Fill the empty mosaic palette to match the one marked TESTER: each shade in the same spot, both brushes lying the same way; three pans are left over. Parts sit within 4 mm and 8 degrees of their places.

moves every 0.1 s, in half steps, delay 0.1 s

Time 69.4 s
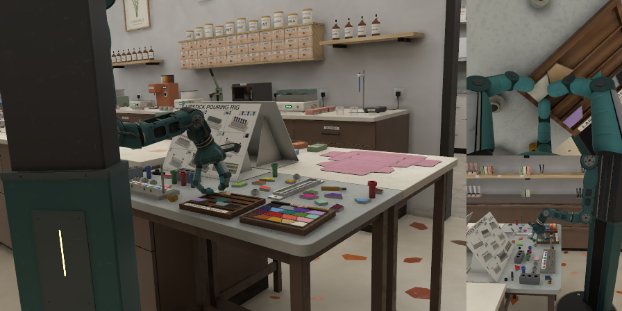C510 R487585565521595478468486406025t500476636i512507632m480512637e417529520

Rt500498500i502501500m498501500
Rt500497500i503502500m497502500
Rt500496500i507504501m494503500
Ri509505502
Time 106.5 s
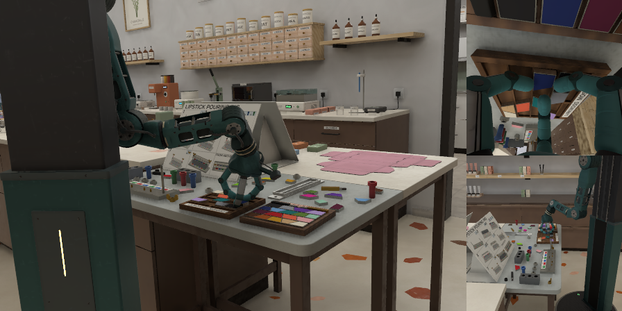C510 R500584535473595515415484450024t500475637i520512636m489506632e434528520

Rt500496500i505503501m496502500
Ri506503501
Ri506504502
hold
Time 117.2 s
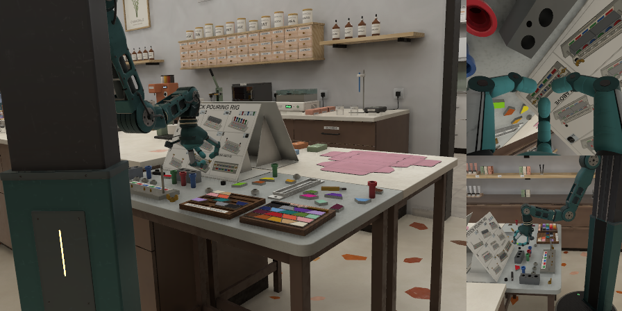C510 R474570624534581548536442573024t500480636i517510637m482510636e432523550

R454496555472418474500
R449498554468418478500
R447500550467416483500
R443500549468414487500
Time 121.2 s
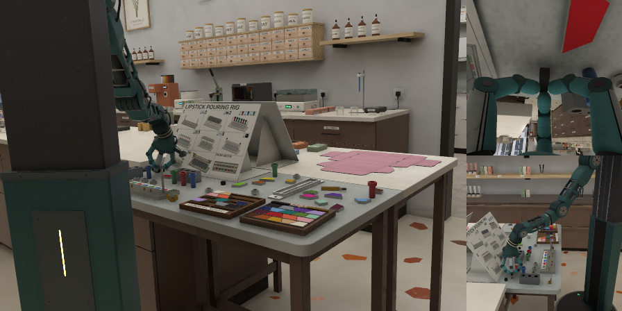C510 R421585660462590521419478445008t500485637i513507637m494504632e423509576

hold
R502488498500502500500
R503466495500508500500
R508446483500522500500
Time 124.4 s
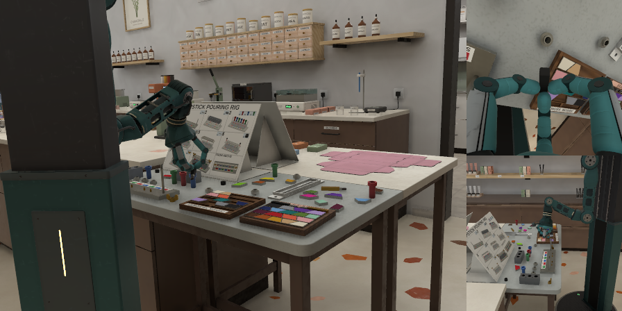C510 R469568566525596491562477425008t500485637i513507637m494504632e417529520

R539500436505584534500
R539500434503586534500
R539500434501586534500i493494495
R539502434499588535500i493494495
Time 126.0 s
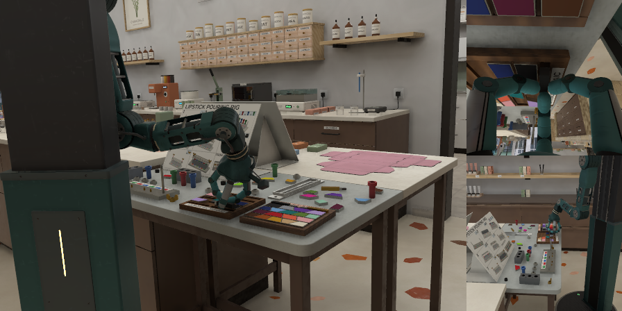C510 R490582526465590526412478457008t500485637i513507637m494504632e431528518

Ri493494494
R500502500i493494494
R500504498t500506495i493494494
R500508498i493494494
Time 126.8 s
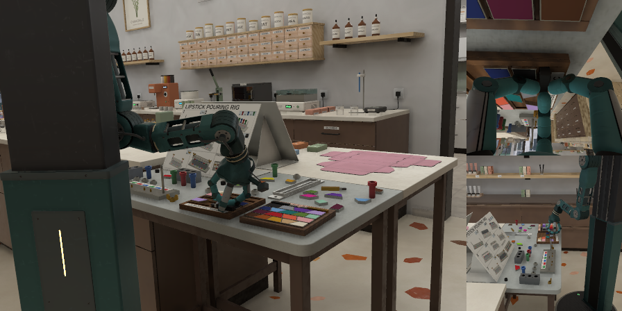C510 R490584526465590526413478457008t500485636i513508637m494504632e431528518

Rt500498501i501501500m498501500
Rt500496500i502501499m497502500
Ri503502499m497502500
Rt500494501i503502500m497502500
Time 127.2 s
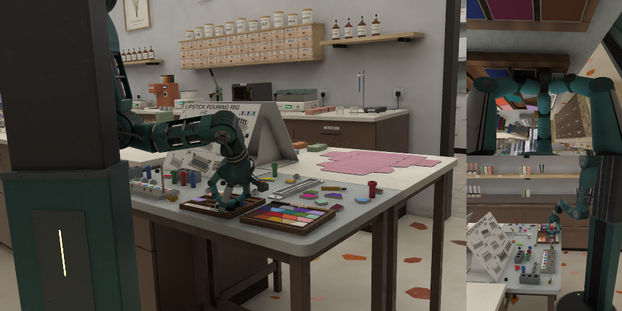C510 R490584526465590526413478457012t500483635i514508637m492505632e430528518

hold
Rt500495502
Rt500495502
hold
R500500500t500496503
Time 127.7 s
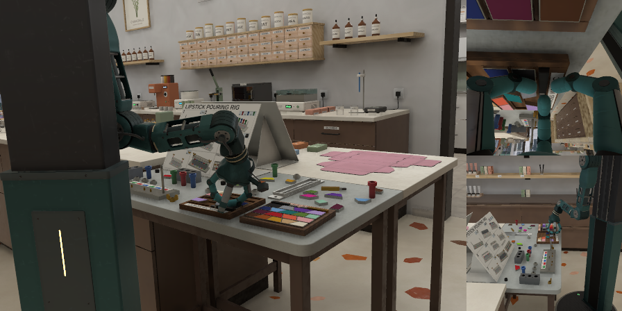C510 R490584526465590526412479457018t500479635i517510637m489506632e430528518

hold
R500500502t500497503
hold
R500500502500500502500t500498503
hold
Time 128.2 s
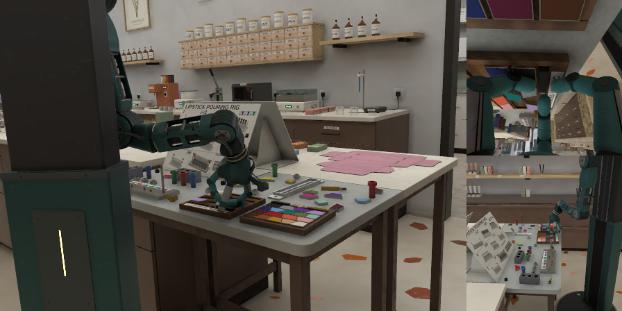C510 R490584526465590526412479457019t500478636i517510637m489506632e430528518

Rt500499502
hold
R498494500
R500476500t500499501
R515450504498498498500t500502499m498501502
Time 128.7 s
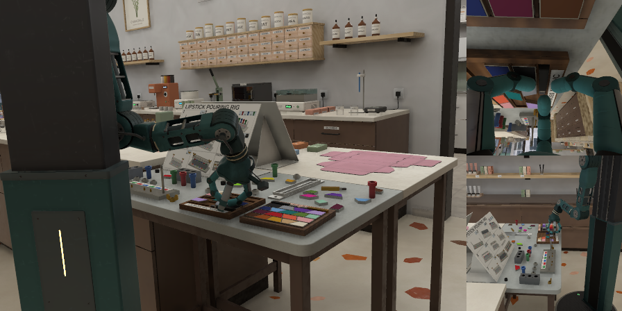C510 R490581526465590526413478457020t500477638i517510637m489506632e431528518

R540420508491492495500t500503498m496502503
R567400512484486490500m495503504
R591390517480482487500
R606394521475480483500
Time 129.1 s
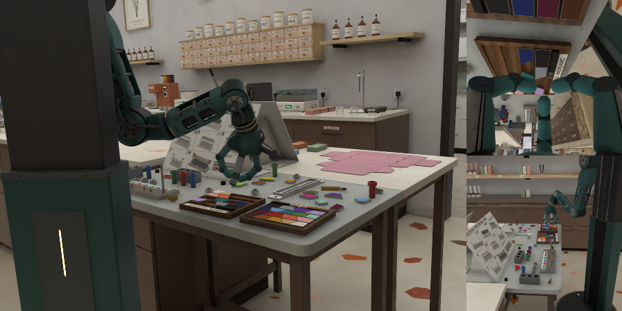C510 R503561528470594513415479451021t500480637i517510637m485509635e444525518

R612404522475478481500
R612426522477478481500m499501501
R610458520477478481500
R610482520477478479500
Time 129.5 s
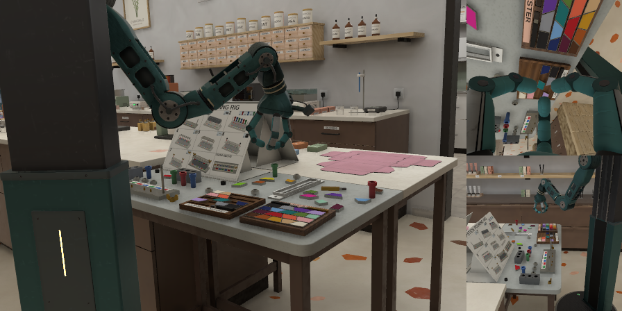C510 R528546532482598491421481441022t500480636i517510637m484509636e465515523

R610494520478478477500
R608500518480480475500
R602502517482480476500
R583502514485482480500
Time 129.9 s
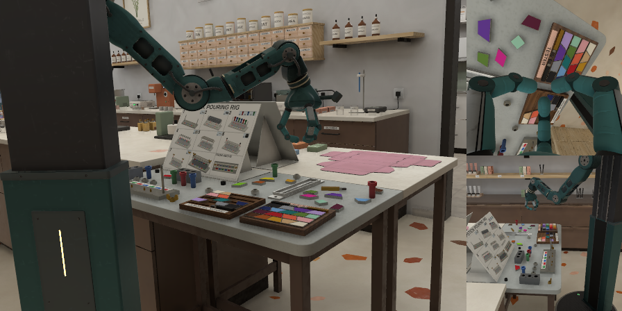C510 R552545535500597475428483432022t500480636i517510637m483510637e477505529

R554502508490488485500
R527504502497494490500
R510502499
R502502498500500498500
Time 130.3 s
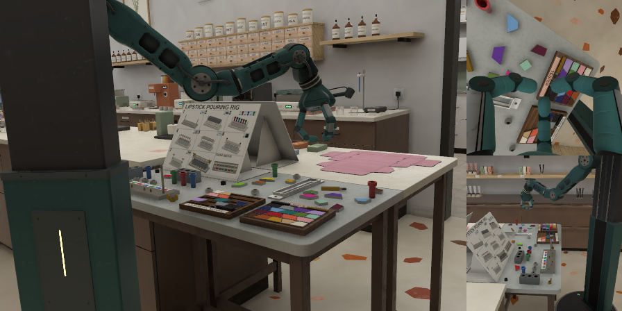C510 R560545536509595471431484429022t500480636i517510637m483510637e480502531

hold
hold
R498504500
R498512500e498514500
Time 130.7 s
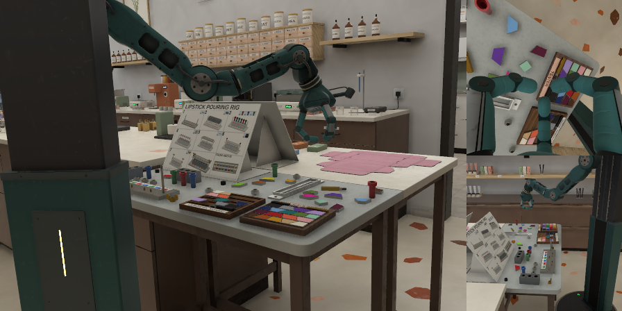C510 R560545536509595470431484429022t500480636i517510637m483510637e480502531

R500526500e500528500
R500540500e500540500
R500550500e498544500
R500552500e498544498
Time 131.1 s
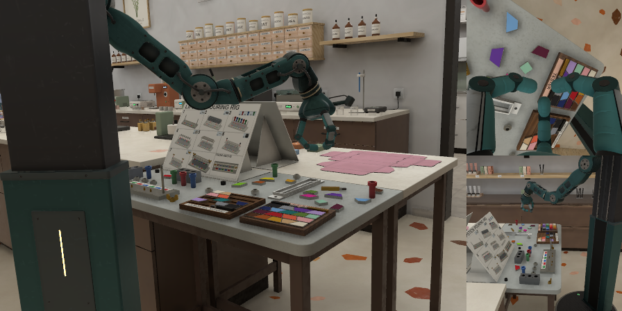C510 R560552536509595470431484429022t500480636i517510637m483510637e479507531

R500546500e498542500
R500540500e500542500
R500540500e500544500
R500542500e500544500
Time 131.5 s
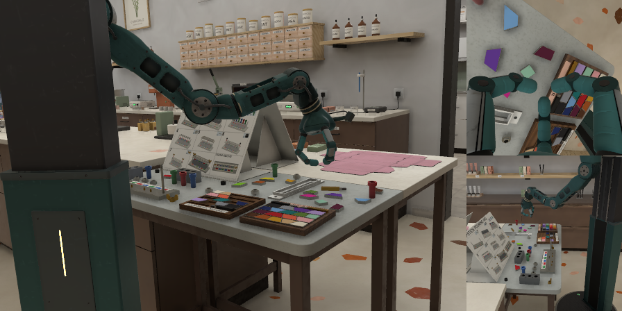C510 R560563536509595470431484429022t500480636i517510637m483510637e479519531

R500542500e500544500
R500544500e498544500
R500542500e500544500
R498536500e500542500
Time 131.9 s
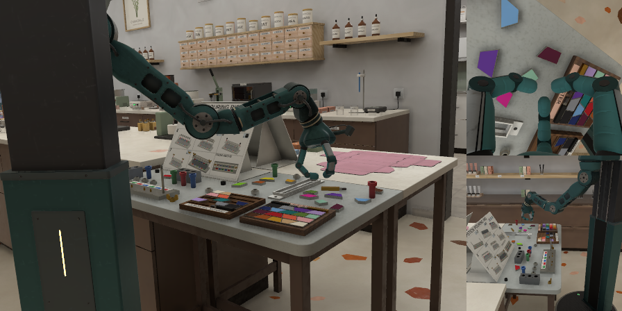C510 R560572536509595470431484429022t500480636i517510637m483510637e479526531

R500524500e502536500
R500510500
hold
hold
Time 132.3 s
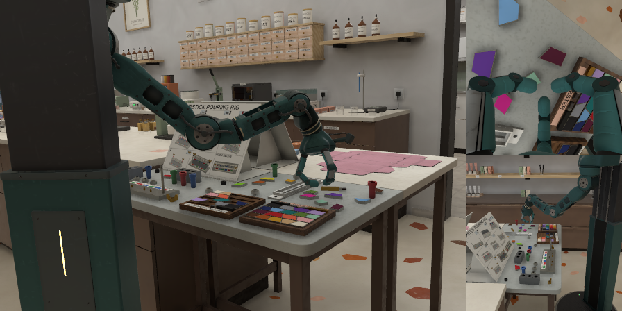C510 R560576536509595470431484429022t500480636i517510637m483510637e480533531

hold
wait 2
R498504500t500498500i502501500m497502500
R498518500t500492500i507504500m493504500
R500534500t500491500i508505499m492505500
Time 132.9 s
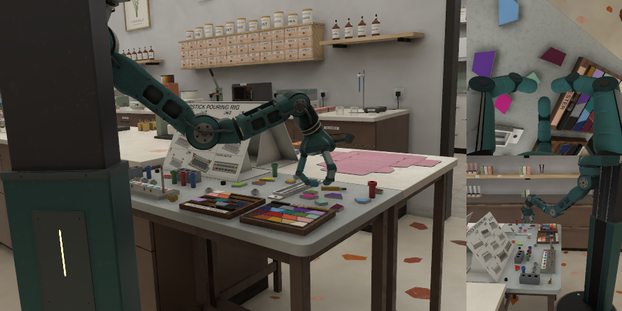C510 R560577536509595470431484429025t500479636i518510637m482510637e479534531

R500544500
R500544500i503502500
R498528500
hold
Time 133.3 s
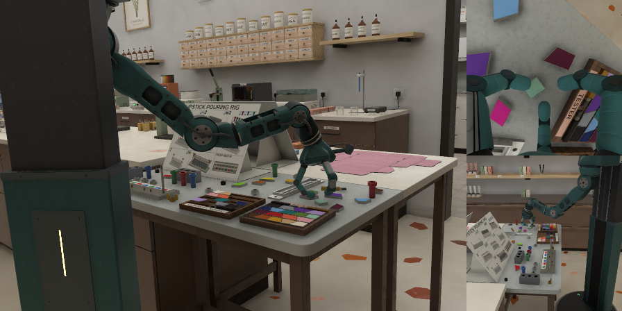C510 R560585536509595470431484429041t500471636i525514636m475514637e478535531

hold
hold
R500506500
R500512500
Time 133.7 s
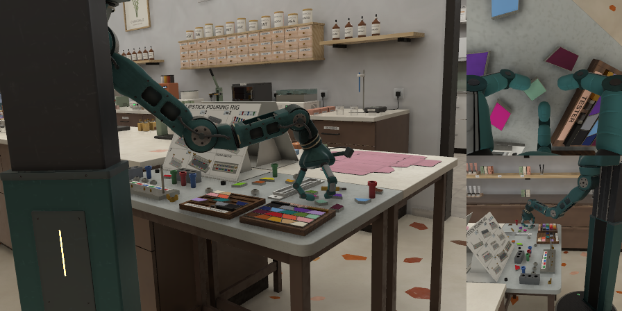C510 R560586536509595470431484429042t500471636i525515636m475515637e478535531

R500514500
R500512500t500505500i498499500m503498500
Rt500507500i496497500m505497500
hold
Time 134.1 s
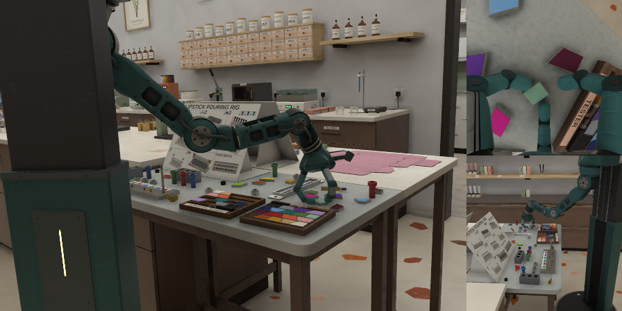C510 R560589536509595470431484429036t500475637i524514637m477513637e478535530

Rt500503500i496497500m505497500
Rt500498500i496497500m501500500
Rt500499499i499499499m502499498
Rt500502498i497498498m504497497
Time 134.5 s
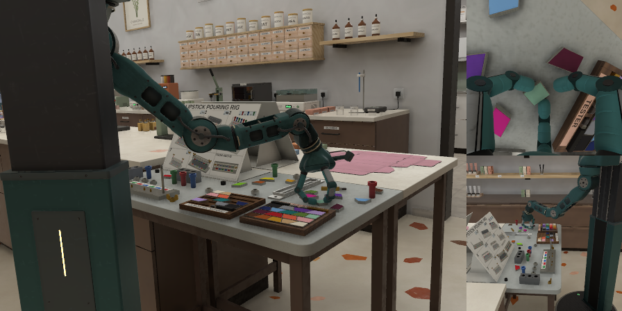C510 R560588536509595470431484429030t500475636i519511636m479512637e478535530

Rt500505497i495497496m507496495
R498498500i494497496m508495495
R490480501t500507497i495497497m509495495
R477462506500496500500
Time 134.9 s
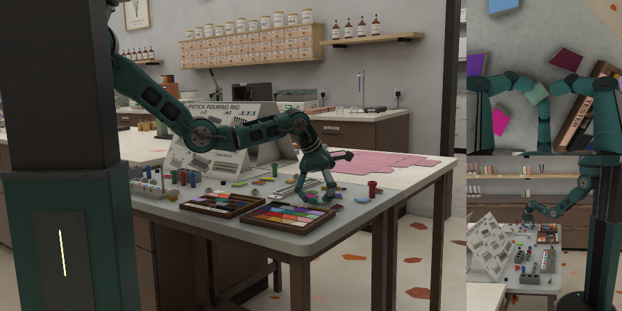C510 R560588536509595470431484429026t500475636i514508632m480512636e478535530

R445458512500488500500i499499500m509495496
R414464517500482500500
R390478520500476500500
R378492522500474502500
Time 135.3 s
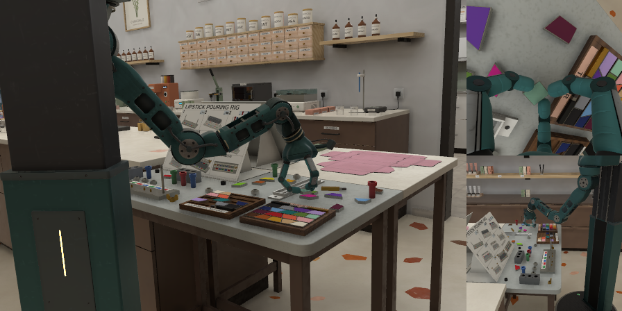C510 R546580539513595472438485423024t500476637i512507632m480511637e469543530

R374502523498474502500
R376502523498474502500
R374502523500474502500
R374502523500474502500
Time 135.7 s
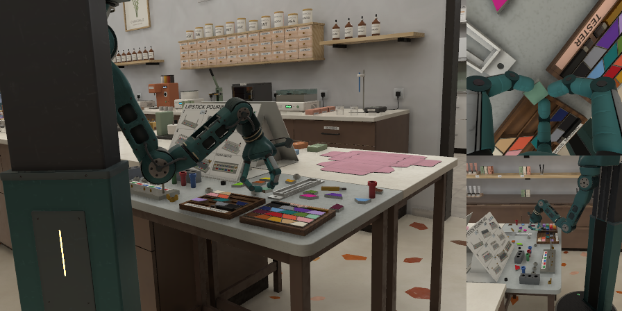C510 R519579544519595475455485412024t500476637i512507632m480511637e448554529

R374502525498472502500
R376502524498472502500
R384502521501476504500
R396506520501478504500
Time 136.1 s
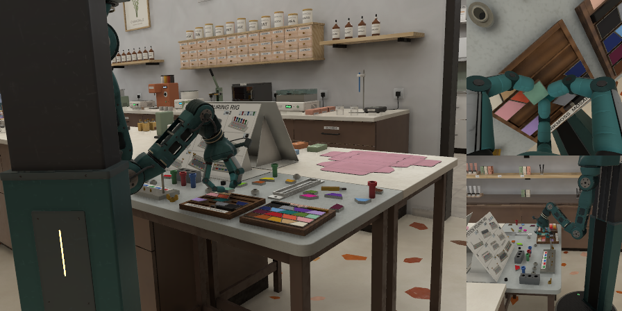C510 R490579550524595479476485404024t500476637i512507632m480511637e423560523

R427514513500484502500
R459520508500492502500
R484514504
R496506503
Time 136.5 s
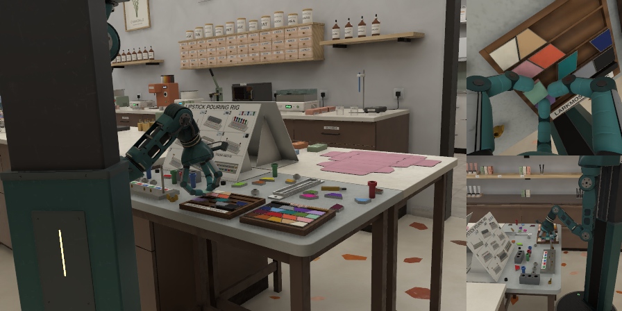C510 R479582552524595481484485403024t500476637i512507632m480511637e414560519

R500502500
hold
hold
hold
R500500500500504500500
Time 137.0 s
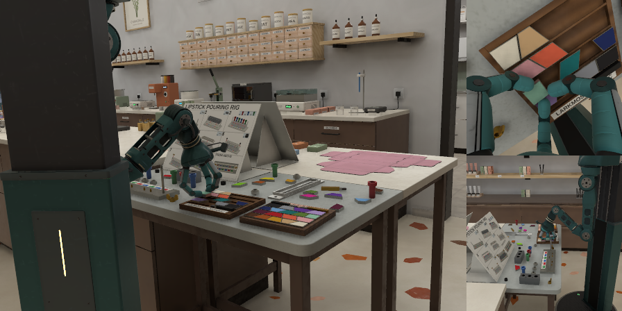C510 R479582552524595481483485403024t500476637i512507632m480511637e414560518

R500502500500506500500
R500504500500504500500
R500506500
R500506500
